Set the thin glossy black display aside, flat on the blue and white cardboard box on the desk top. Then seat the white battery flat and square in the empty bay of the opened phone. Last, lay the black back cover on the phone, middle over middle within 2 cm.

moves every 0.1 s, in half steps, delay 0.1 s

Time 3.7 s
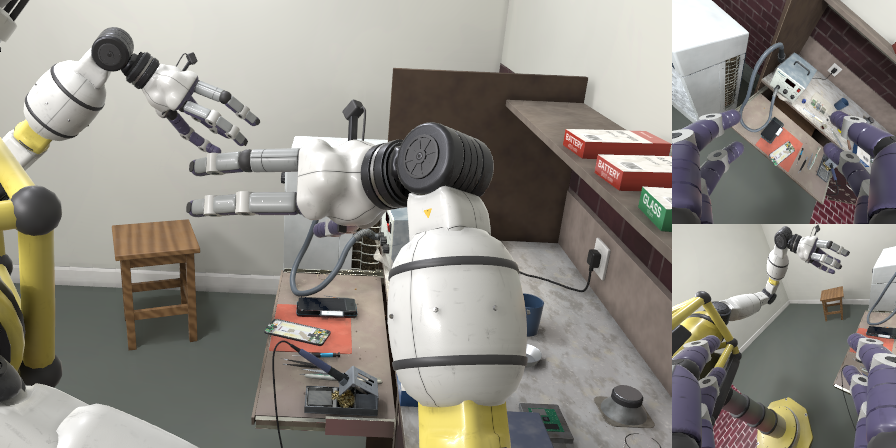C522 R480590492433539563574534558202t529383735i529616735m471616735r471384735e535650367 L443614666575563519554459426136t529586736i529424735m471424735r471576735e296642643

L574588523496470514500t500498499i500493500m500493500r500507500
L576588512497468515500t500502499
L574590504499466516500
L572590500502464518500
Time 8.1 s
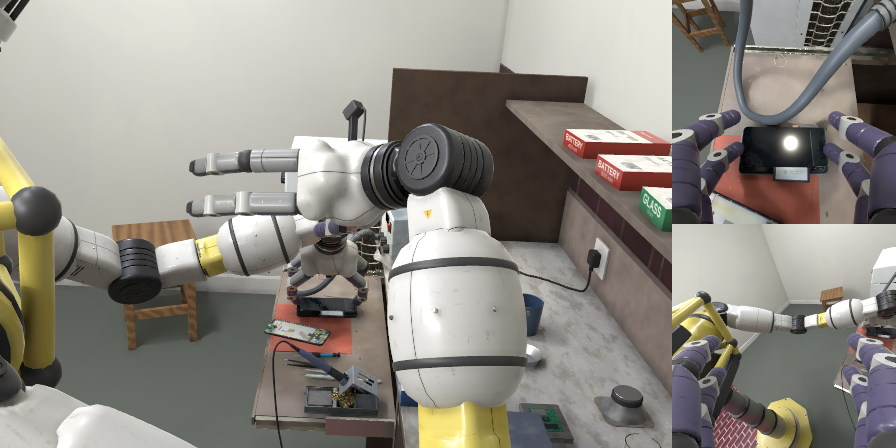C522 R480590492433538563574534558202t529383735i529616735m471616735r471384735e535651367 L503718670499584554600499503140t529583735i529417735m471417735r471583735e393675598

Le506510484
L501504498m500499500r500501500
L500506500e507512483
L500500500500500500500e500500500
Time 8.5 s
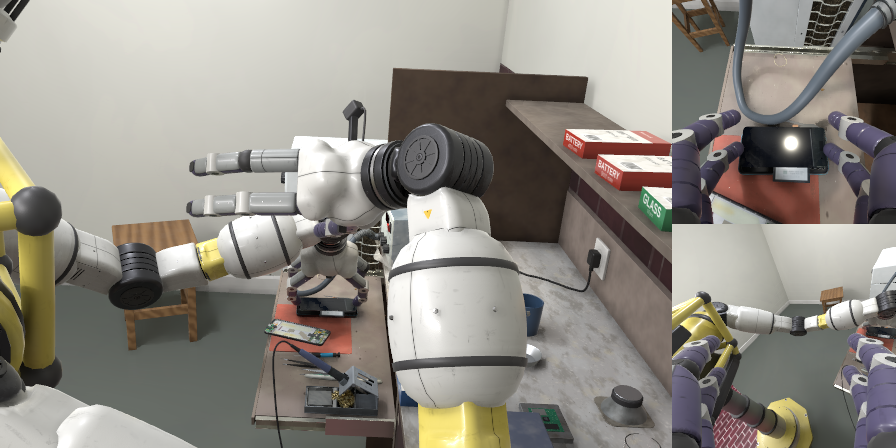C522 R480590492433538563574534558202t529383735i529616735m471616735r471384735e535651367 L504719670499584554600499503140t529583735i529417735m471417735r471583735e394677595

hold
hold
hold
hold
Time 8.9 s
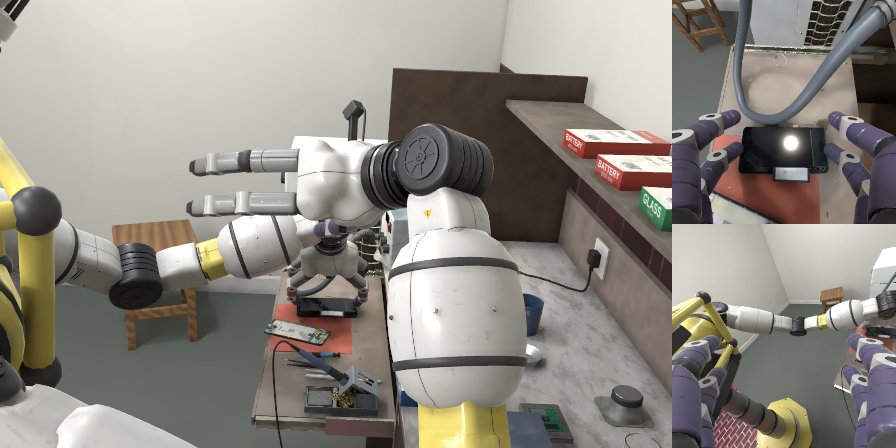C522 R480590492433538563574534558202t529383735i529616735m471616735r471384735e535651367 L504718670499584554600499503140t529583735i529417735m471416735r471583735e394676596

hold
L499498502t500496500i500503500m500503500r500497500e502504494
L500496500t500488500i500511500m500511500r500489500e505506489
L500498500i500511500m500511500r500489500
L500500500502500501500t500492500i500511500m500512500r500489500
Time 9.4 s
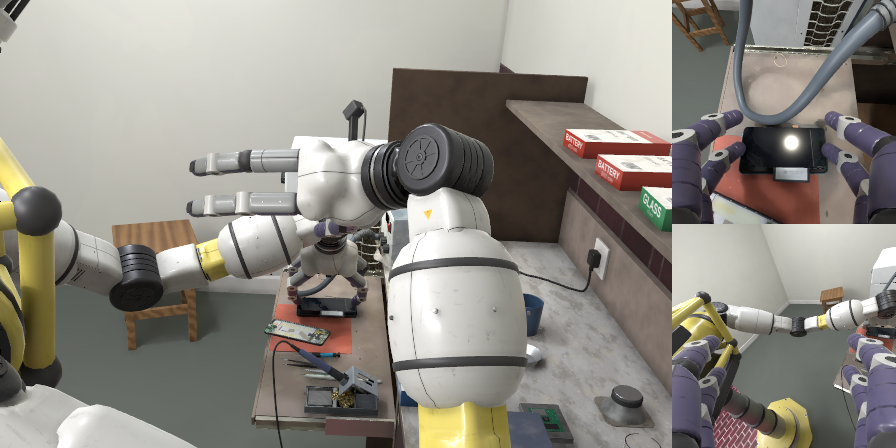C522 R480590492433538563574534558202t529383735i529616735m471616735r471384735e535651367 L503718670499584554600499503121t529573735i529426735m471423735r471576735e394677594

L500500500t500496500i500512500m500500499r500500499
Lt500497500i500512500m500500499r500500499
Lt500494500i500512500m500499500r500500499
Lt500489500i500505500m500500501r500500501
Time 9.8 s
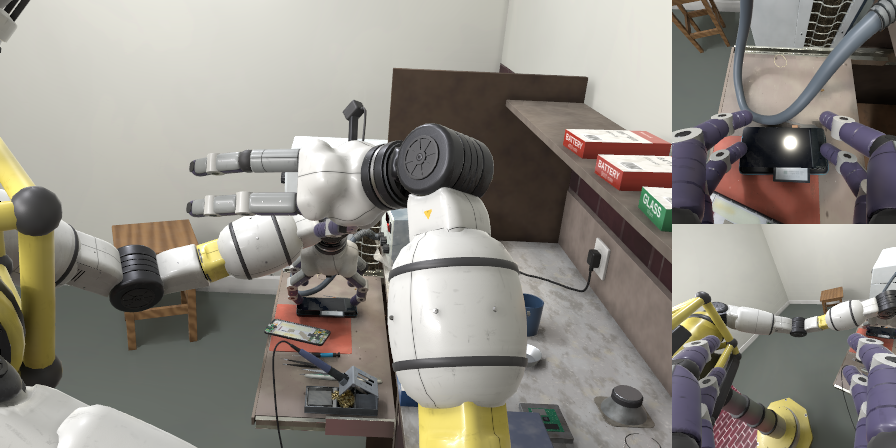C522 R480590492433538563574534558202t529383735i529616735m471616735r471384735e535651367 L503718670499584554600499503102t529568735i529440735m471423734r471577734e394677594

Lt500489500i500504500r500500501
Lt500500499i500504499m500507500r500493500
Lt500499500i500501500m500501500r500499500
Lt500499500i500501500m500501500r500499500
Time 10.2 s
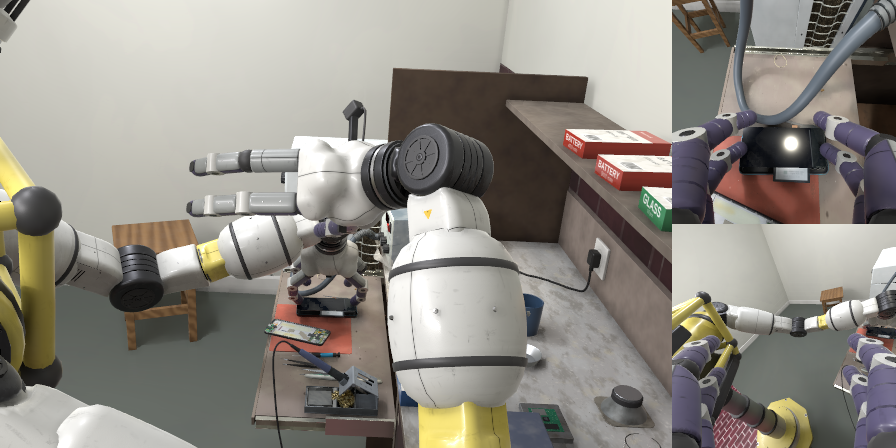C522 R480590492433538563574534558202t529383735i529616735m471616735r471384735e535651367 L503718670499584554600500503090t529561734i529444734m471423735r471576734e394677594

Lt500493500i500506499m500507500r500493500
Lt500491499i500512498m500512500r500487500
Lt500491499i500513498m500515500r500484500
hold
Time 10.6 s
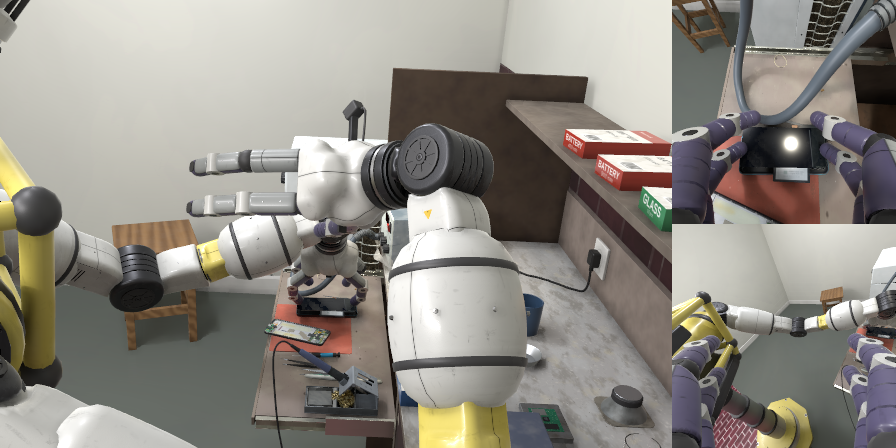C522 R480590492433538563574534558202t529383735i529616735m471616735r471384735e535651367 L503718670499584554600500503070t529551734i529455733m471423735r471576735e394677594

hold
Li500501500
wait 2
L499492497
L499478494
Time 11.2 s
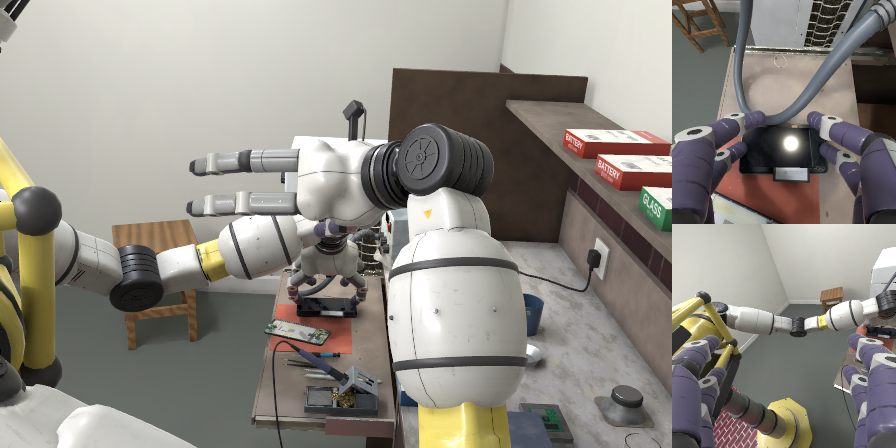C522 R480590492433538563574534558202t529383735i529616735m471616735r471384735e535651367 L503718670499584554600500503065t529548733i529458732m471423735r471576735e394677594

L497460486500504500500
L497446476500508500500
L492434461500516500500
L487428448501526503500e473512515
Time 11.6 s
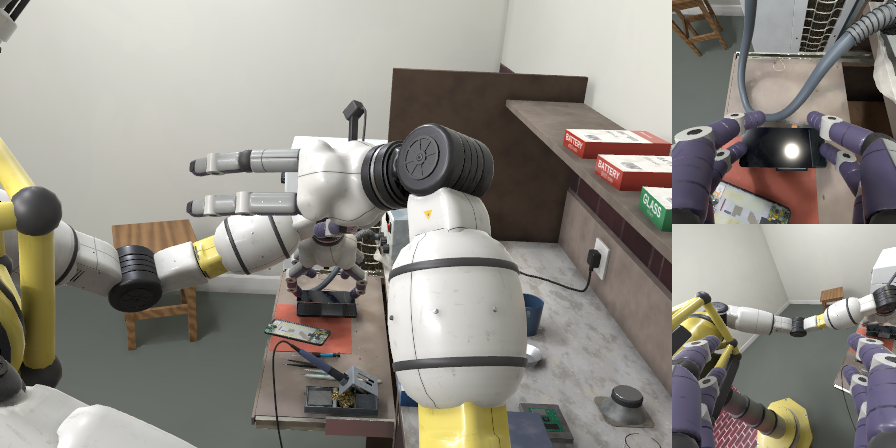C522 R480590492433538563574534558202t529383735i529616735m471616735r471384735e535651367 L503707665503584555600499496065t529548733i529458732m471423735r471576735e392678595

L485426437501532503500e466514518
L487432429499536502500e468512515
L491440424498538503500e475510512
L496444420498538503500e484506509
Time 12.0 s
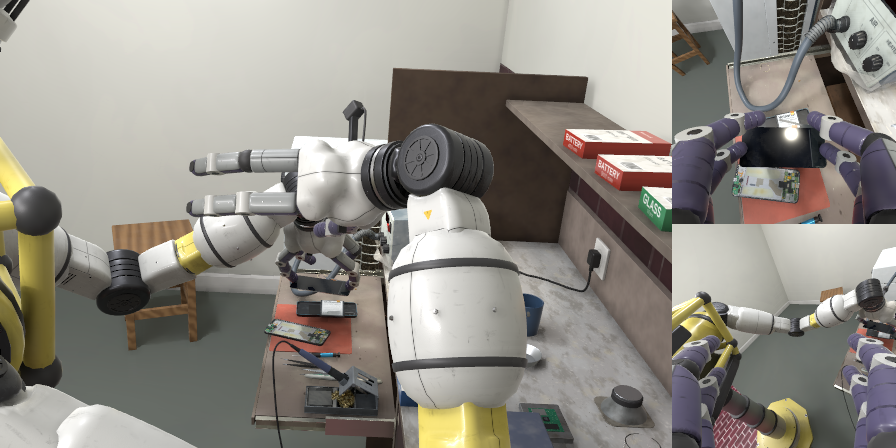C522 R480590492433538564574534558202t529383735i529616735m471616735r471384735e535651367 L501692650518582554595499469064t529548733i529458732m471423735r471576735e384683599

L500448418498538503500e491502506
L502450417495538504500e497498505
L505452417495538504500e502494504
L508456416496538502500e503494502
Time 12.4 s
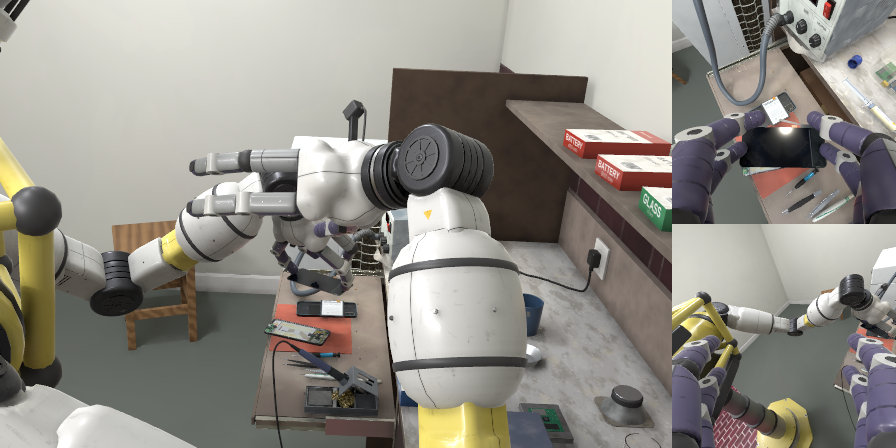C522 R480590492433538563574534558202t529383735i529616735m471616735r471384735e535651367 L501682632532583546583500444064t529548733i529458732m471423735r471576735e381684600

L509454415496540502500
L509454415496540502500
L511458416496540502500
L514460415497538501500e516490498
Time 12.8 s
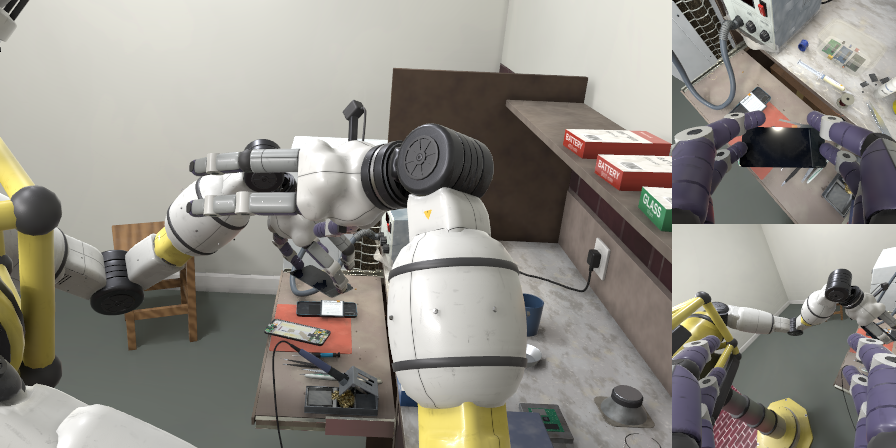C522 R480590492433538563574534558202t529383735i529616735m471616735r471384735e535651367 L503673614543583535563501422064t529548733i529458732m471423735r471576735e382683600

L516460412497540501500e517488499
L517464413497540501500e518482505
L521468415496542502500e508462532
L524470417497542501500e497436558
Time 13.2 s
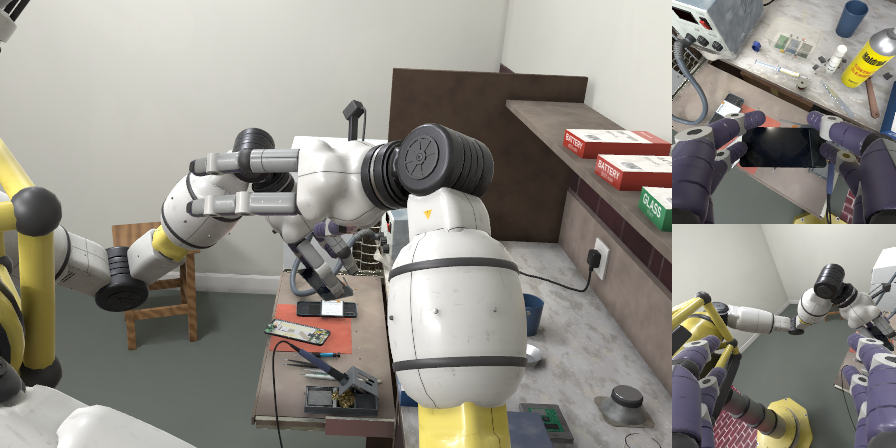C522 R480590492433538563574534558202t529383735i529616735m471616735r471384735e535651367 L507665595551583522538502408064t529548733i529458732m471423735r471576735e385679602

L526472419496542499500e489422570
L528478415494542501500e492424562
L531482417493544500500e508448532
L535486420493544500500e518478502
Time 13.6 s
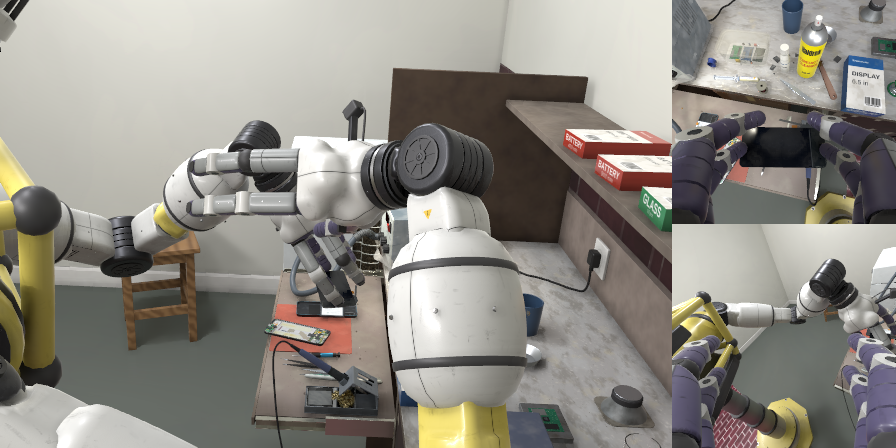C522 R480590492433538563574534558202t529383735i529616735m471616735r471384735e535651367 L513660577554584508511503401064t529548733i529458732m471423735r471576735e385663613

L536490421493544500500e526492486
L541492421494542498500e531494480
L545498422496542499500e533496476
L547502426497540498500e536492476
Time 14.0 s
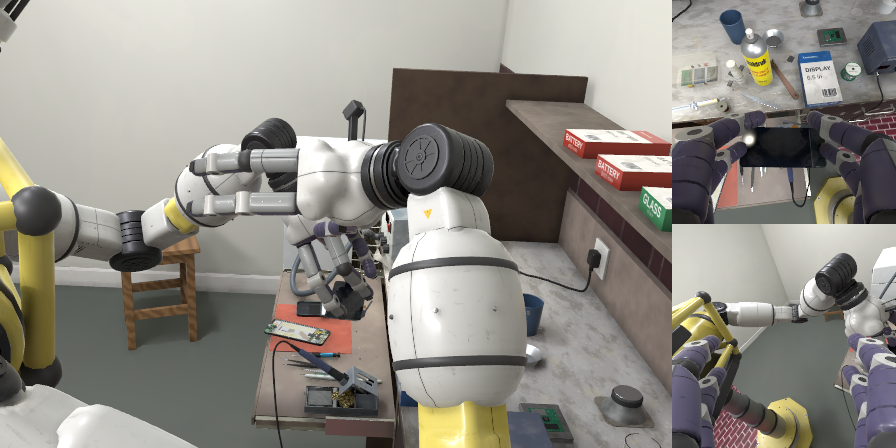C522 R480590492433539563574534558202t529383735i529616735m471616735r471384735e535650367 L520659559553584490480501402064t529548733i529458732m471423735r471576735e393661609

L552504426497540498500
L552508429497540498500
L555510433497540498500
L554514437498540496500
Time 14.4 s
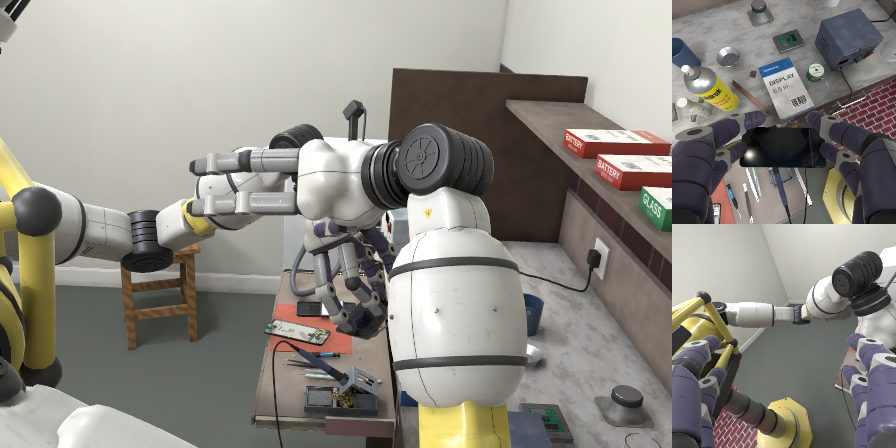C522 R480590492433539563574534558202t529383735i529616735m471616735r471384735e535650367 L531661543547584474452500412064t529548733i529458732m471423735r471576735e402657603

L557516444498540496500
L558518450498540496500
L559520458499538497500
L561526464499538497500
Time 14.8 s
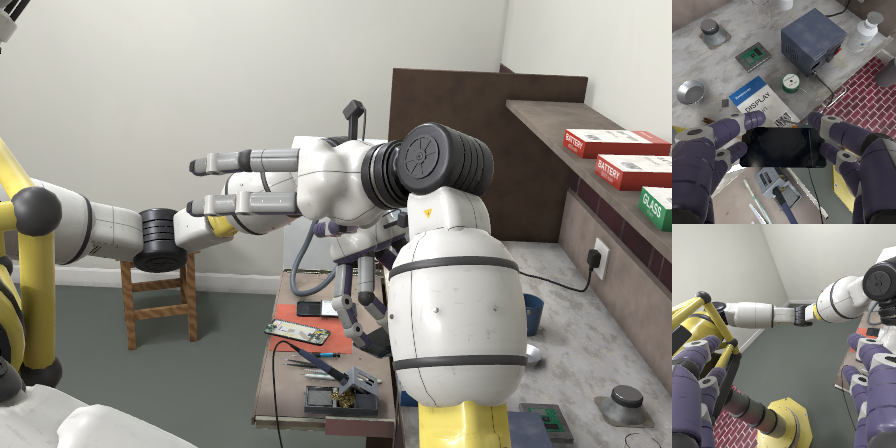C522 R480590492433539563574534558202t529383735i529616735m471616735r471384735e535650367 L542665532537584460428499431064t529548733i529458732m471423735r471576735e412652594

L563526470499536497500
L565530479499536497500
L565530486501534496500
L559530494503530495500
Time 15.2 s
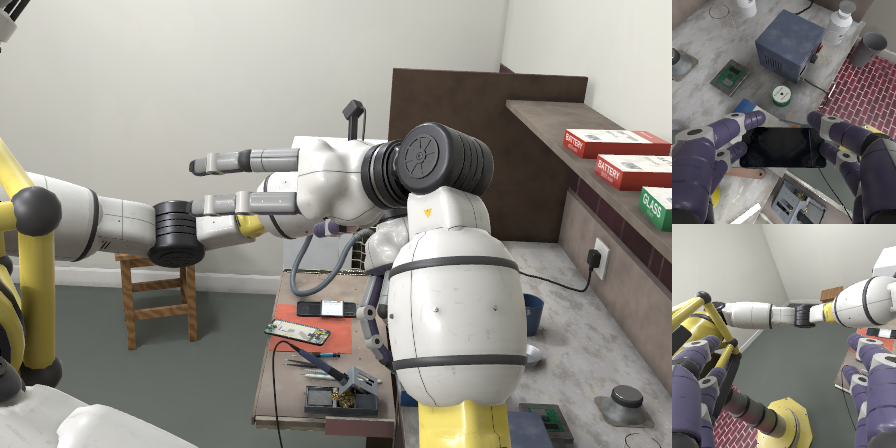C522 R480590492433539563574535558202t529383735i529616735m471616735r471384735e535650367 L554671526523583449410497456064t529548733i529458732m471423735r471576735e425642581

L550528500503524495500
L545524504503518495500
L537520506505512496500
L529514507505508496500
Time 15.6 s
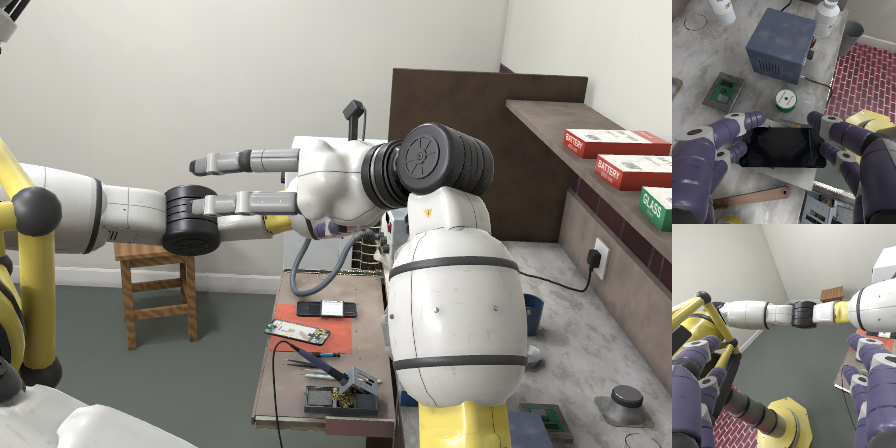C522 R480590492433539563574535558202t529383735i529616735m471616735r471384735e535650367 L563677526514582445404498473064t529548733i529458732m471423735r471576735e435628568

L518508505505504496500
hold
hold
hold
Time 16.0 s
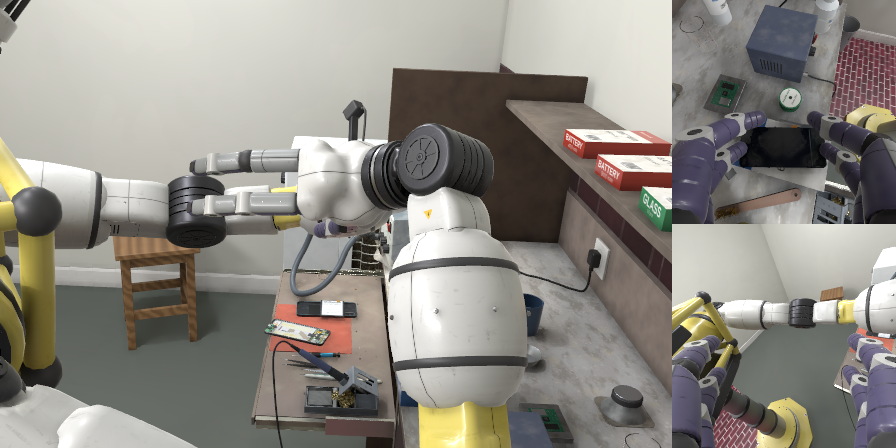C522 R480590492433538563574534558202t529383735i529616735m471616735r471384735e535651367 L565678526513583446403499475064t529548733i529458732m471423735r471576735e437624565

hold
hold
hold
L500500500
L500504500500504500500
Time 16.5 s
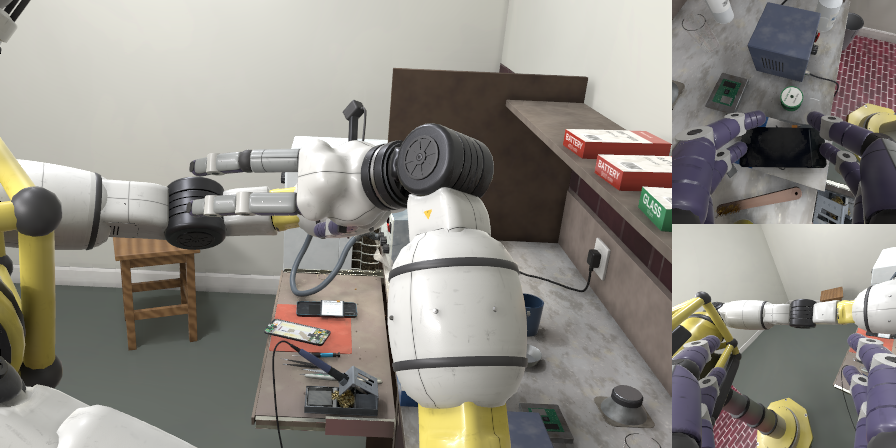C522 R480590492433538563574534558202t529383735i529616735m471616735r471384735e535651367 L565678526514583447403500474064t529548733i529458732m471423735r471576735e437625565

L497506501
L497508501500504500500
L496510502502504501500
L499508502
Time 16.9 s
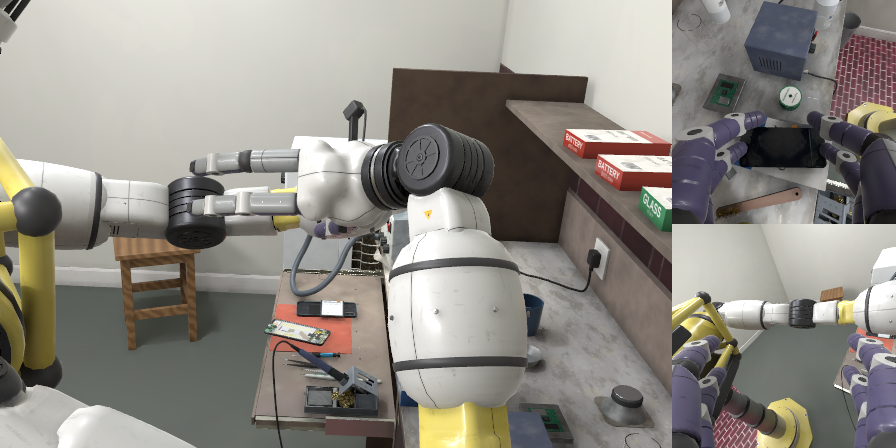C522 R480590492433538563574534558202t529383735i529616735m471616735r471384735e535651367 L565679526513583446403500477064t529548733i529458732m471423735r471576735e437624564

L500508500500502500500
hold
L500506500
hold
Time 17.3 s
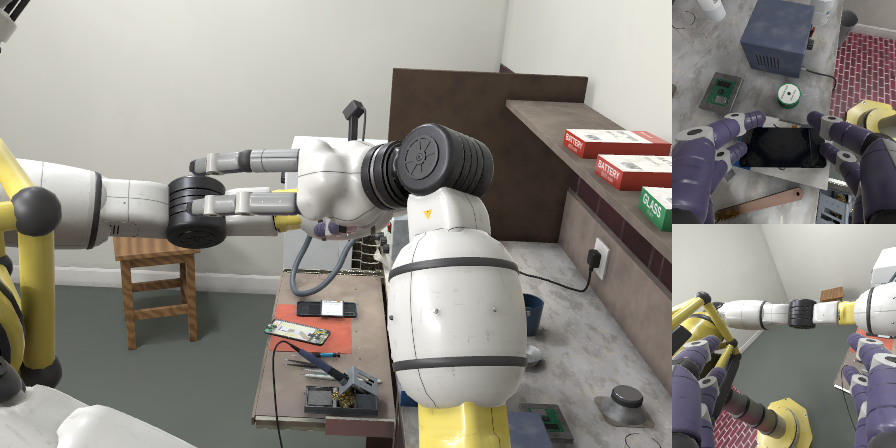C522 R480590492433538563574534558202t529383735i529616735m471616735r471384735e535651367 L564681527512583446402500479064t529548733i529458732m471423735r471576735e438623563

L500500500
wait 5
Lr500485500
Lt500508501i500491502m500510500r500490500
Lt500524502i500472503m500499500r500501500
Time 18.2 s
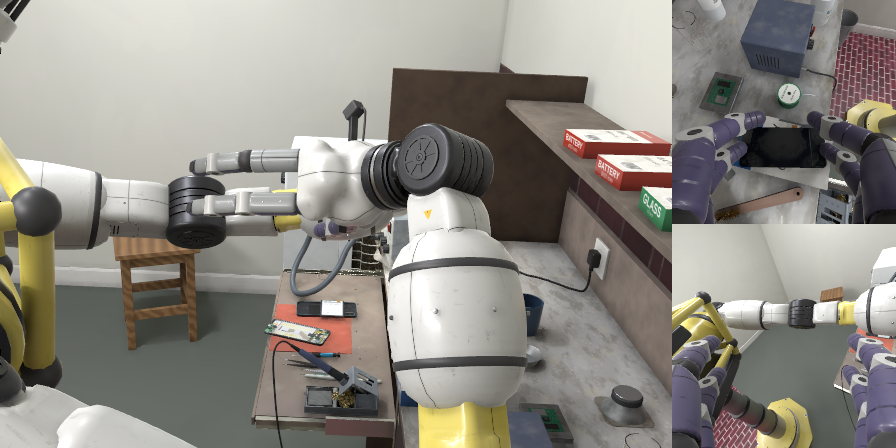C522 R480590492433538563574534558202t529383735i529616735m471616735r471384735e535651367 L564681527512583446402500479068t529550734i529456733m471423735r471576735e438623563

Lt500534501i500459502m500492500r500510500
Lt500528500i500466500m500490500r500511500
Lt500514499m500489499r500511499
Lm500495500r500504500
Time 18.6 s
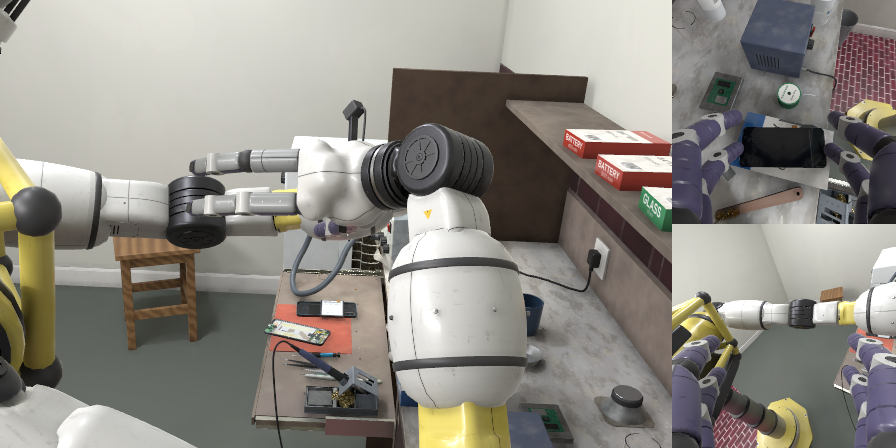C522 R480590492433538563574534558202t529383735i529616735m471616735r471384735e535651367 L564681527512583446402500479145t529586735i529415735m471414735r471586735e438623563

Lm500499500r500501500
Lm500501500r500499500
hold
Lm500501500
L500494500
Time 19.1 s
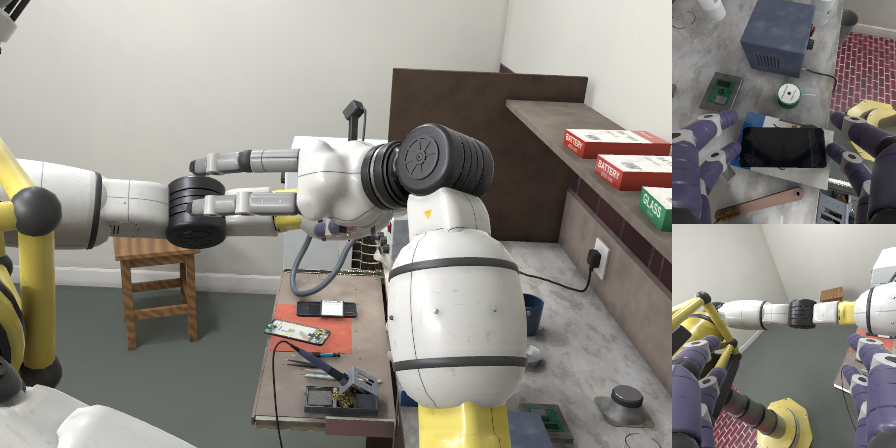C522 R480590492433538563574534558202t529383735i529616735m471616735r471384735e535651367 L564681527512583446402500479147t529586734i529413735m471413735r471587734e438623563

L498484499
L494468498500496500500
L488456497502492501500t500496500i500504500m500505500r500495500
L476456493500486500500t500488500i500511500m500512500r500488500
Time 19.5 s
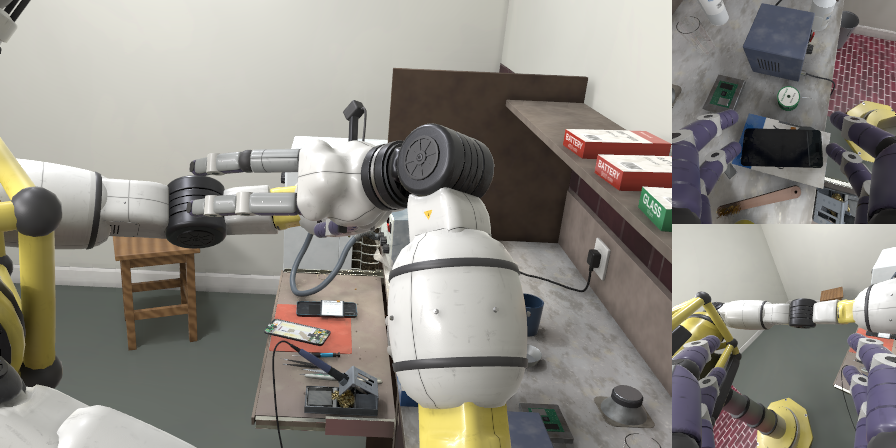C522 R480590492433538564574534558202t529383735i529616735m471616735r471384735e535651367 L563675526513584447403500475146t529585734i529414735m471414735r471586734e436625567

L464460485500482500500i500511500m500512500r500488500
L457470488497478501500t500493500i500512500m500512500r500488500
L452474489494474501500t500497500i500512500m500512500r500488500
L443478491496470502500t500496500i500512500m500512500r500488500
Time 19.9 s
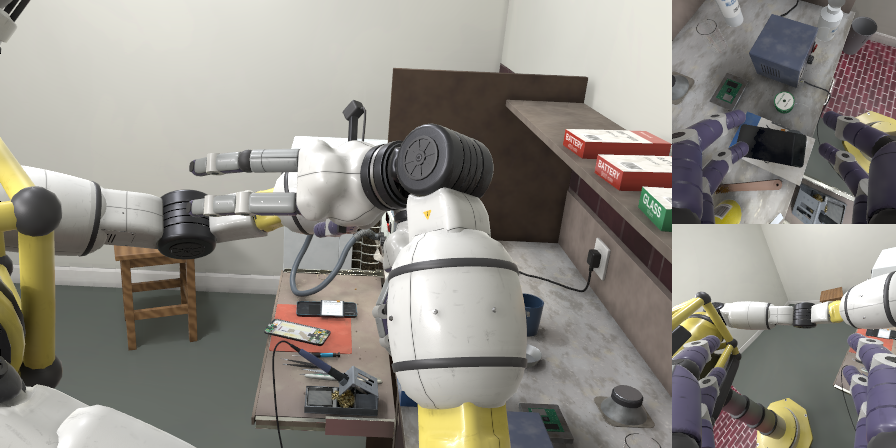C522 R481590492433538564574534557202t529383735i529616735m471616735r471384735e535651366 L555667524524585452409502458119t529574734i529429735m471430735r471570734e427640580

L437482501495466504500t500494500i500512500m500512500r500488500
L437482515495466504500t500489500i500512500m500512500r500488500e446548553
L440488532495466504500t500489500i500512500m500512500r500488500
L444488544495466504500t500488500i500512500m500512500r500488500
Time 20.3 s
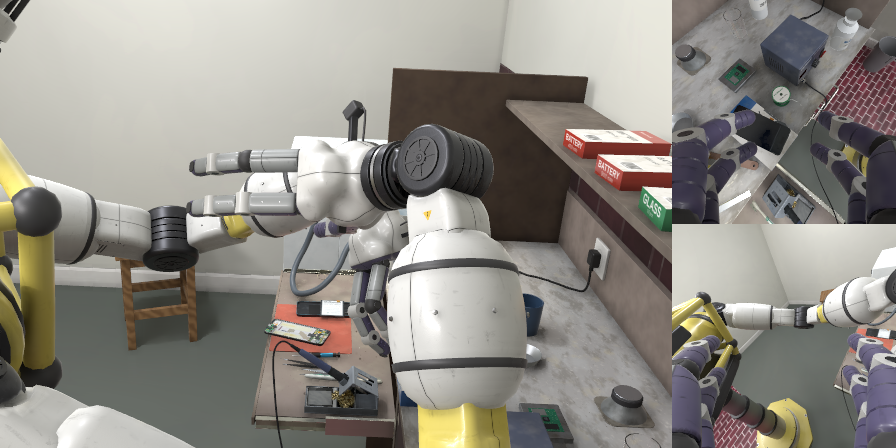C522 R480590492433538564574534557202t529383735i529616735m471616735r471384735e535651366 L543663527537584461425502434092t529563734i529444735m471445735r471555734e414651592

L445488550495464504500t500488500i500512500m500512500r500488500
L448490556498464503500t500488500i500512500m500512500r500489500
L449492562498464503500t500488500i500506500m500505500r500495500
L450490568498464503500t500494500i500501500r500499500
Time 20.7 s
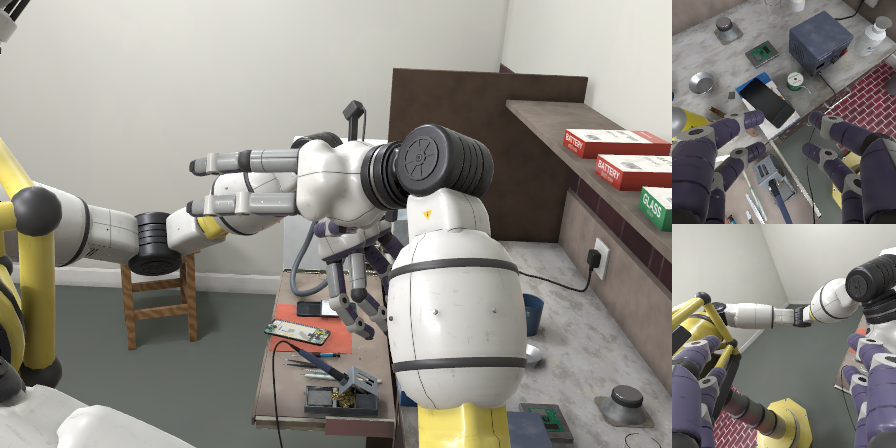C522 R480590492433538564574534557202t529383735i529616735m471616735r471384735e535651366 L532661539548583472447501415063t529547734i529458735m471458735r471542734e403659601

L450492570499464504500i500506499m500506499r500494499
L452494571499464504500t500495500i500502500m500502500r500498500
L453496574499462504500t500496499i500505499m500504499r500496499
L455500578499462504500t500499500i500499500m500499500r500501500e463502530
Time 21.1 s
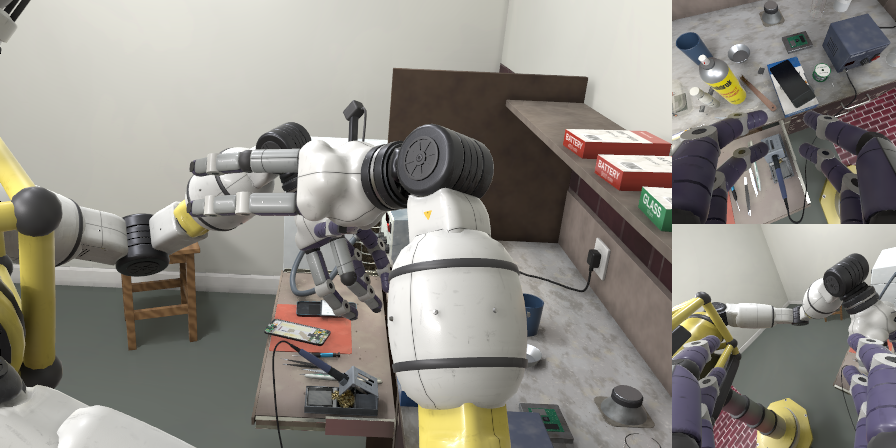C522 R480590492433538564574534557202t529383735i529616735m471616735r471384735e535651366 L522659555553583484472500404054t529541734i529461734m471461734r471539734e394662607

L459502579501460503500t500499500e467498528
L461504580502460504500r500501501
L463510581502460504500
L466512583501460503500
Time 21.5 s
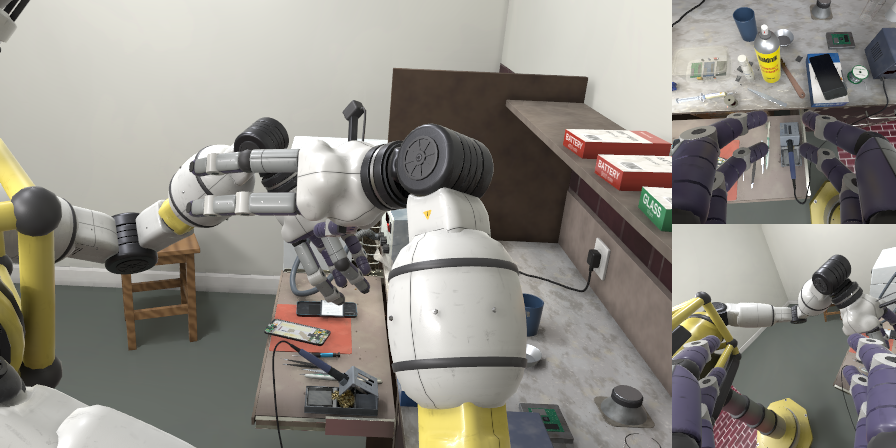C522 R480590492433538564574534557202t529383735i529616735m471616735r471384735e535651367 L514660572555583500501499400054t529540734i529460734m471461734r471540735e386664613

L469516585501460503500
L472520585502460504500
L475526584502460504500e478502514
L479526585503460502500e479502513
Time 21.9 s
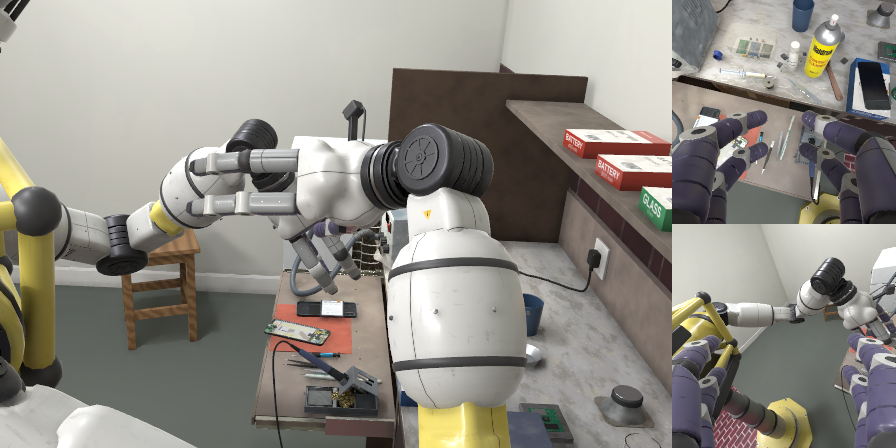C522 R480590492433538564574534557202t529383735i529616735m471616735r471384735e535651367 L507664590552584515530499404054t529540734i529460734m471461734r471540735e379666616

L481530586503460502500e483504508
L484532585502460501500e486506503
L485538586502458501500e487508501
L489540584502460501500e494508498
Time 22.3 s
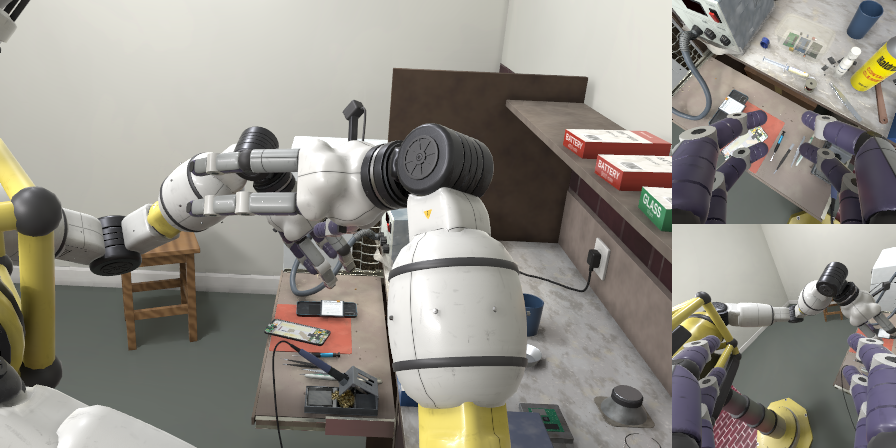C522 R480590492433538563574534558202t529383735i529616735m471616735r471384735e535651367 L504670609546584529555498417054t529540734i529460734m471461734r471540735e375668617

L491544585503458502500e498508496
L495544583503460502500e502508494
L496548584503458502500e504506493
L498550583502458501500e508506491
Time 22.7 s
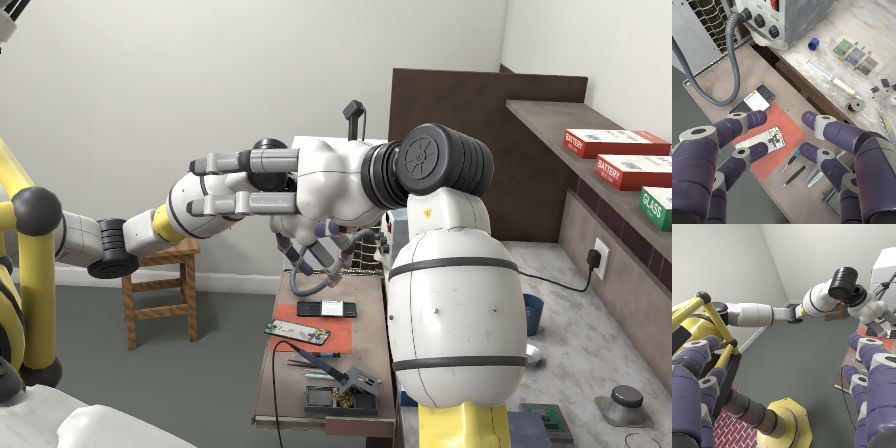C522 R480590492433539563574534558202t529383735i529616735m471616735r471384735e535651367 L502679627534585541577499437054t529540734i529460734m471461734r471540735e376670616

L500552579503460499500e511508488
L503554579503460499500e516506487
L505560578503460499500e523502484
L511562577502460501500
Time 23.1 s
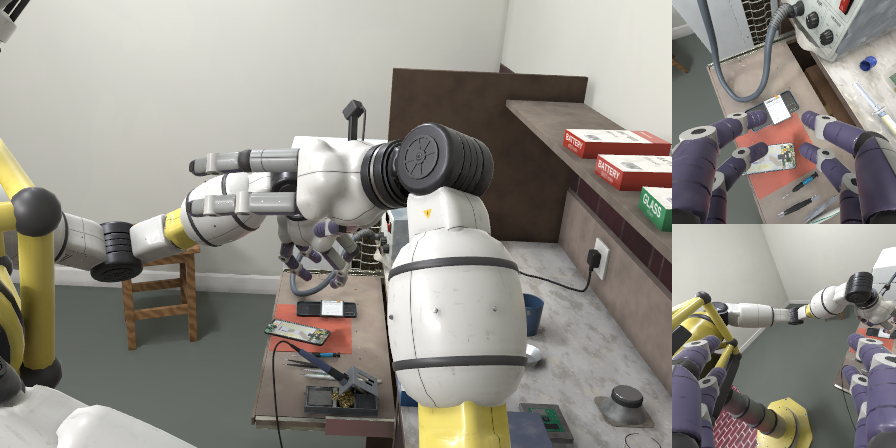C522 R480590492433539563574534558202t529383735i529616735m471616735r471384735e535650367 L502691644520586548592499462054t529540734i529460734m471461734r471540735e379670613

L514562572502462501500
L516562566503464499500
L516558554504468498500
L516552544504474498500
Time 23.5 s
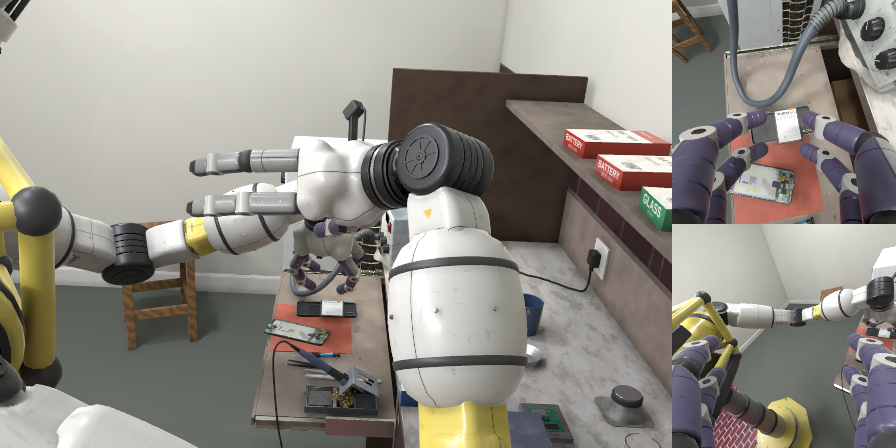C522 R480590492433539563574534558202t529383735i529616735m471616735r471384735e535650367 L505704658505586550599500489054t529540734i529460734m471461734r471540735e389669607

L513540535503480499500e526490486
L512532525503486499500e520488492
L507520514502492497500
L504508505502498497500
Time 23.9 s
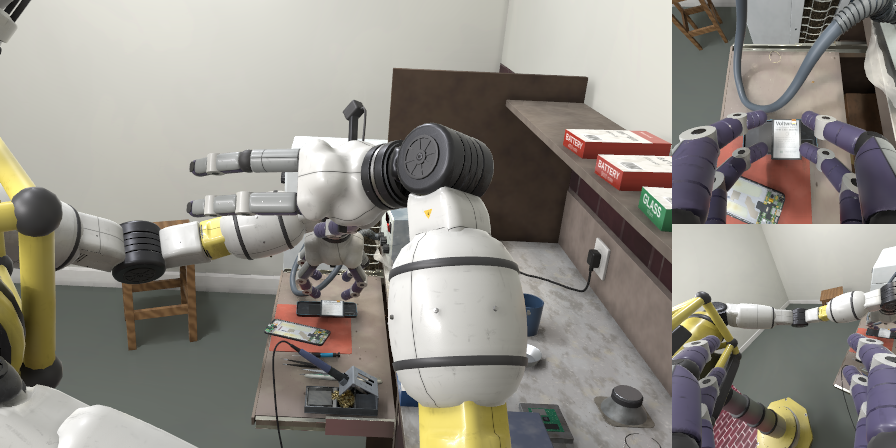C522 R480590492433539563574534558202t529383735i529616735m471616735r471384735e535650367 L507710663499586550600501501054t529540734i529460734m471461734r471540735e394666605

hold
hold
L502514501e499516487
L502526504502502501500e501526477
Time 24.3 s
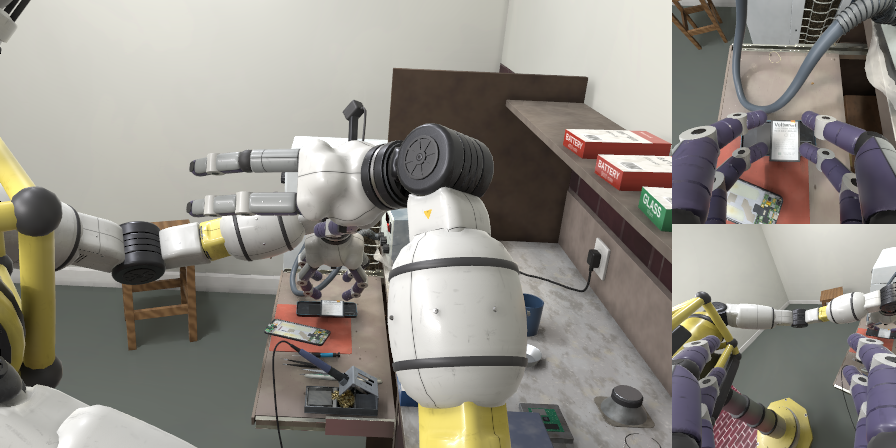C522 R480590492433538563574534558202t529383735i529616735m471616735r471384735e535651367 L507711664500586551600500501054t529540734i529460734m471461734r471540735e394667604

L502532504502502501500e499524480
L501530503503502499500e495520489
L502522501e495516489
L500518500t500495500i500505500m500505500r500494500e499516487
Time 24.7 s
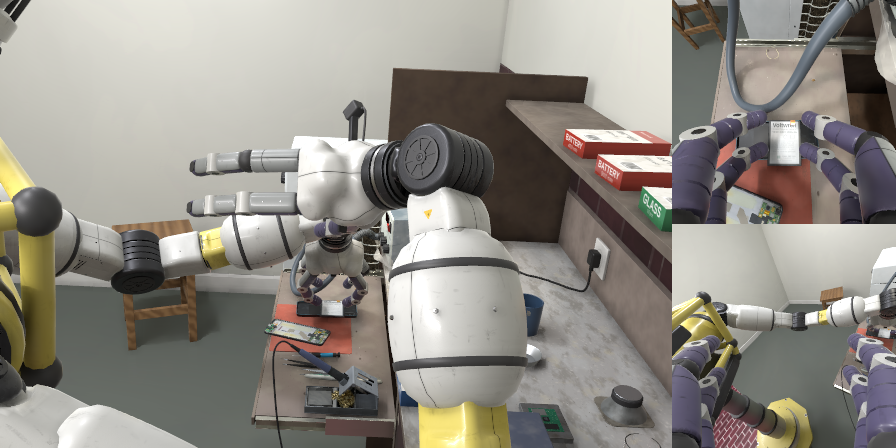C522 R480590492433538563574534558202t529383735i529616735m471616735r471384735e535651367 L507717665500586552600500500054t529540734i529460734m471461734r471540735e394671601

L500512500t500489500i500511500m500511500r500488500e499512490
Lt500489500i500511500m500511500r500488500
L499500502t500489500i500511500m500500501r500500499
Lt500498500i500501500m500503499r500496498
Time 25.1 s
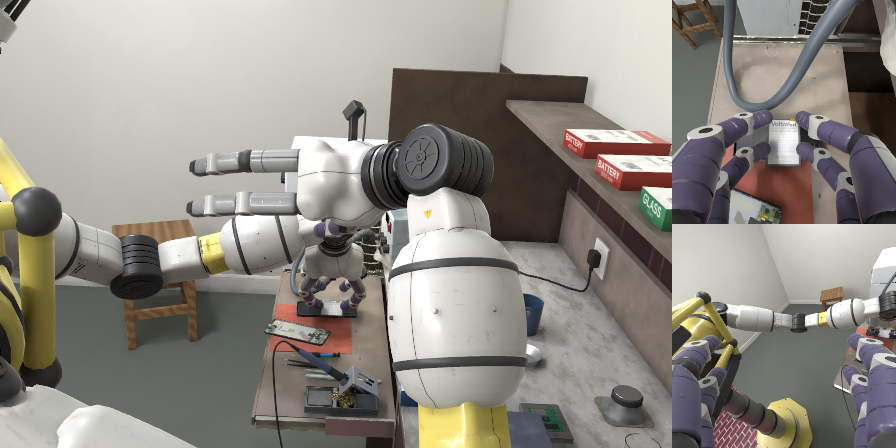C522 R480590492433538563574534558202t529383735i529616735m471616735r471384735e535651367 L507718664501586552600500499029t529527734i529472734m471465736r471534736e394672599

Lt500501499i500501499m500507498r500491497
Lt500499498i500505497m500512496r500486496
Lt500494498i500510496m500516495r500482495
Lm500517495
